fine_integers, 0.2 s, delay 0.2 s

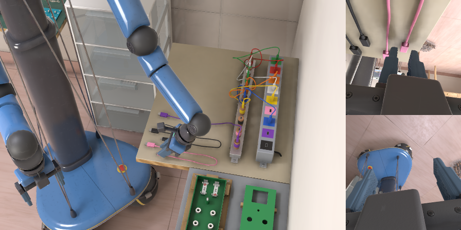R 441 -261 222, 0 0 -100, 0 -100 0, 94. L 438 159 31, -45 -34 -83, 61 -79 0, 20. Base. Camera 1222 -356 1387, -51 37 -78, 62 79 -3
44080,-26142,22151,31410,-6,70,9400,43782,15879,3132,26821,9180,-8274,2031,0,0,0

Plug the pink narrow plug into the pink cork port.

44102,-26140,22133,31411,-5,64,9400,43229,15436,2022,26754,9174,-8439,2031,6,2,-3
